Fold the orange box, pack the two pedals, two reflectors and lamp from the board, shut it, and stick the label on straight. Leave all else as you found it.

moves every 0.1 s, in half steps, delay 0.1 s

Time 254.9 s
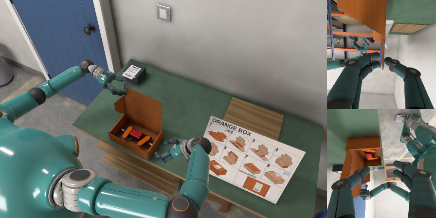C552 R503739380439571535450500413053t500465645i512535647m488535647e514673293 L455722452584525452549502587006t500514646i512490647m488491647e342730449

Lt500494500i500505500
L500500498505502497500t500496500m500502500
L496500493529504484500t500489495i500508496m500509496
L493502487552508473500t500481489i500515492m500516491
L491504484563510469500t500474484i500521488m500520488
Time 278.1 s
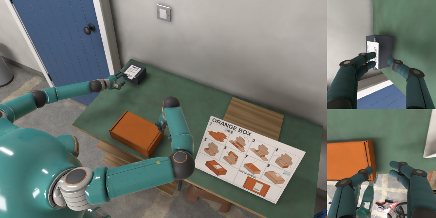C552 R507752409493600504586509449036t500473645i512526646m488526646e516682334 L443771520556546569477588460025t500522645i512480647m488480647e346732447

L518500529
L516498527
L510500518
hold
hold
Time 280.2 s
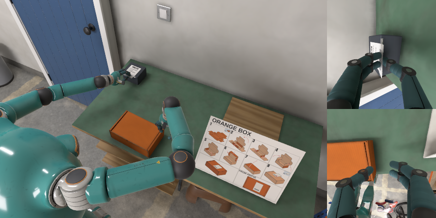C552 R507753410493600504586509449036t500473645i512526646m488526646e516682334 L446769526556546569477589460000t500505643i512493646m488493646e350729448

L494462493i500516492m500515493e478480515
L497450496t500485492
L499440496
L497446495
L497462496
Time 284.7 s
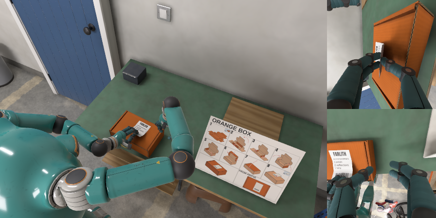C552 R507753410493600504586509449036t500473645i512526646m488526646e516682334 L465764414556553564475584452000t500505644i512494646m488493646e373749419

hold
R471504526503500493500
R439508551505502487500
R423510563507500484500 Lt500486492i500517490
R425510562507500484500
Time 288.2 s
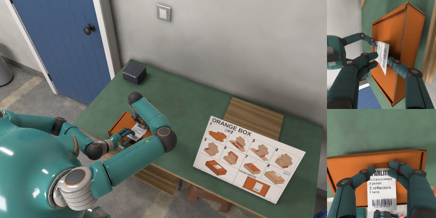C552 R476767434508599511586499448029t500477644i512525646m488522645e504691363 L457763408557553563475584452018t500519646i512484646m488484646e370751418

Lt500498499
R504518497 Lt500499500
hold
L500502502
hold
hold
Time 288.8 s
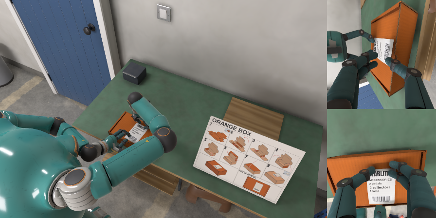C552 R476767434508599511586499448029t500477644i512525646m488522645e504691363 L455762407556553563475584452016t500517645i512484646m488484646e369751418

L503502504
hold
L500502502
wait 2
R506488501498498500500 L506496507483504506500t500509500i500491500m500491500
R509464506499496504500 L511490512466506511500t500517500i500483500m500483500
R517462523498488513500 L513486514460506512500t500524500i500476500m500476500
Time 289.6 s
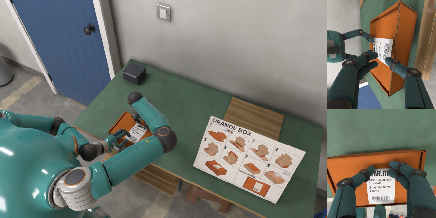C552 R477766434507599510586499449033t500475645i512525646m488524646e504690362 L456762408556560558472579446023t500521646i512481646m488480646e369752419

R524482536496480521500t500499500m500501500 L513488512460506514500t500527500i500473500m500473500e509490506
R529502541495474526500t500499500m500501500 L513496512463506518500t500528500i500471500m500472500e517486505
R529508543495474527500 L513500514464504522500t500527500i500475500m500472500e525484501
R526524538493480526500 L515506511466502525500t500524500i500474500m500474500
R520542527490484522500 L514510509469502529500t500516500
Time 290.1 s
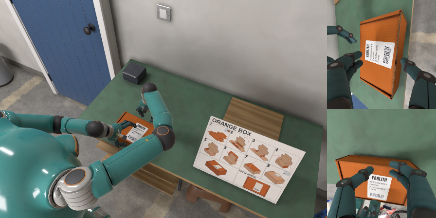C552 R483763444485599506593516466035t500473645i512525646m488526646e499695368 L459761411545584530458550424104t500561646i512441647m488440647e375748419

R509558513489490517500 L514512509470500531500i500489499m500491499
R502564500490494510500 L514512509473500530500t500506499
R496550491493498504500 L509508504483500518500t500503499
R493526487 Lt500501499i500499500m500499500
R494510489
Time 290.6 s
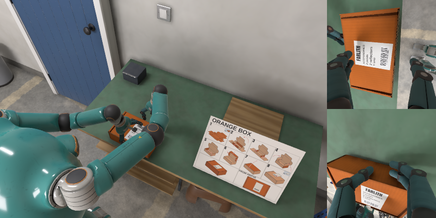C552 R484776445474597497593524470035t500473645i512525646m488526646e492703374 L462763413525596511450523417126t500576645i512427646m488427647e383742418

R497504495500500500500 L500502500500500500500
hold
R500502500 L500502500
hold
hold
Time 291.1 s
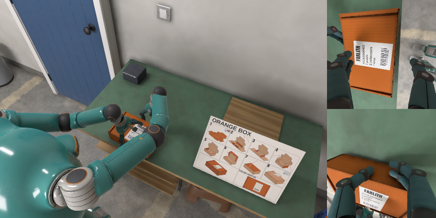C552 R483776444474597497593524470035t500473645i512525646m488526646e493703373 L462763412525596511450523417126t500575645i512426646m488426647e383743418

L500502498
hold
L500500498
Rt500499500m500501500
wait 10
Rt500500501
L503514504503500505500
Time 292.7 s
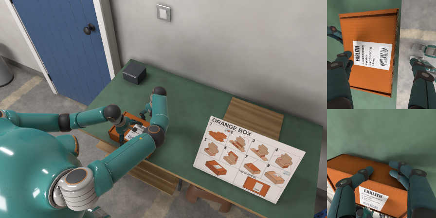C552 R483776444474597497593524470036t500473645i512525646m488526646e493703373 L462763412525596511450523417126t500575645i512426646m488426647e383743417

L506540509509498514500
L508548509509498516500
L505534505506498509500
L500520502
Rt500500499 L500516500
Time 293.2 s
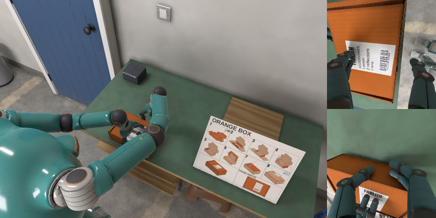C552 R483776444474597497593524470036t500473646i512525646m488526646e493703373 L463771414516597516449523417126t500575645i512426646m488426647e385742416

L502514502
Rm500499500 L505508505500498500500
L509506506498496502500
L510506508498494502500
L510506508498494500500m500502500
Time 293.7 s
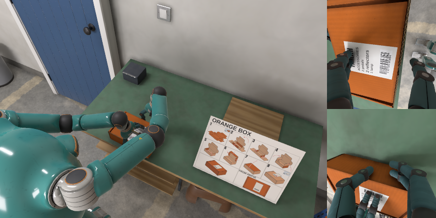C552 R483776444474597497593523470036t500473645i512525646m488526646e492703373 L465773414517597518451524416126t500575645i512426646m488425646e386741415

L510506510496496501500
L508506509496496503500
Lm500501501
hold
hold
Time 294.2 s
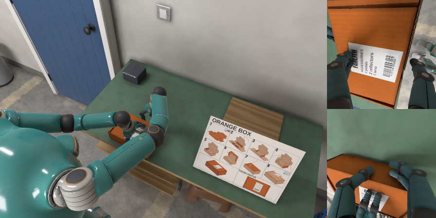C552 R483776444474597497593524470036t500473645i512525646m488526646e492703373 L466773416516597519454524415126t500575645i512426646m488426646e387740415

R503482505 L495474505496500499500
R506462509502500500500 L484446509495502495500i500501501
R506448511507500496500 L462444522497502484500
R503452505511500494500 L441464532497502476500m500499500e426534538
R501452504513502493500 L431476541496504472500i500500499
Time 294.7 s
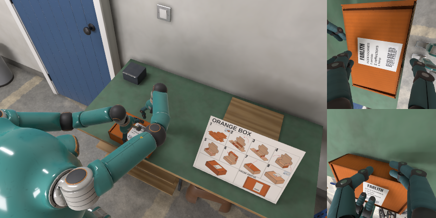C552 R484769445476597500593523471036t500473645i512525646m488526647e496698371 L461764419524595517455527415126t500575645i512426647m488427647e379744421

R498454500511504492500 L429478541498504470500
R487470478503510487500 L420486547497504466500
R473486459496520480500 L411496553496504462500i500499500
R463498448492526479500 L403500556498504460500
R461506449492526479500 L405500556498504460500
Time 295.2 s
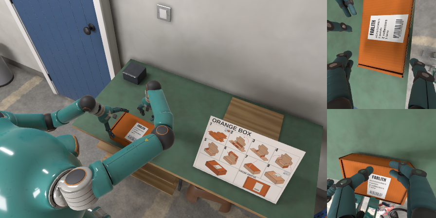C552 R481760440489599505592512462036t500473645i512526646m488526647e503691364 L440759431554583513462538416126t500575645i512426646m488426647e344756423

R465516448494524481500 L405500556498504460500
R468522451497522484500 L413500552499504464500
R479526469498514490500 L445500532500504478500
R494526489e497504505 L480502512
R500526500 L500502502500500498500
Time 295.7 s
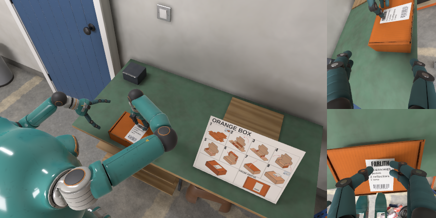C552 R473765429504600503584498446036t500473645i512525646m488526647e504690363 L420758442576564509471546416126t500575645i512426647m488426647e316759416

R500524502 L502502502
hold
R502510498
R502496498t500498501
R498482492
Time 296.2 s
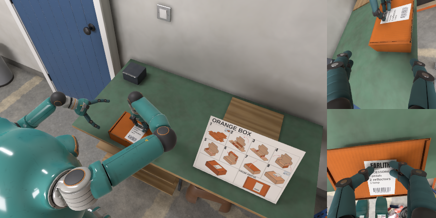C552 R473768429503600503584499446034t500474645i512526646m488526646e503690363 L421759443576564509471546416126t500575645i512426647m488426647e316759415

R481482469t500498501
R465492448t500500501
R473508457
R491516484t500501500
R500520500
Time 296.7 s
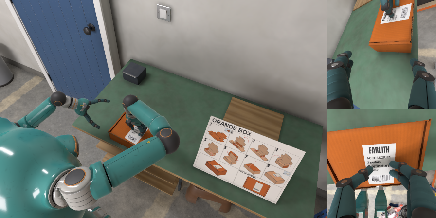C552 R468766421503600503584498446036t500473646i512526646m488526646e506689359 L421758442576564509471546416126t500575645i512426647m488426647e316759415

R500520502
R502514500
R504510497
R504496497t500497501
R501482494m500501500
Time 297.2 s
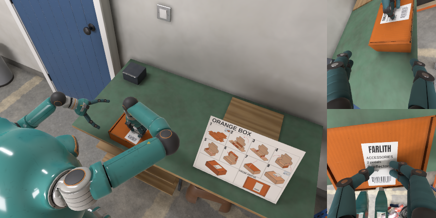C552 R468768421503600503584499446034t500474645i512526646m488525646e506690359 L421759442576564509471546416126t500575645i512426647m488426647e316759415

R481482469
R465492446
R473508457t500501500
R491516486
R500522500
